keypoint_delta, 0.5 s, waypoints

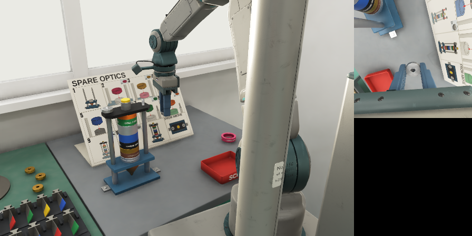R -44 365 938, -1 100 -1, -35 0 94, 27. Camera 541, -1 39 92, 100 1 0

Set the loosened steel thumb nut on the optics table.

R506594509471500531530499473
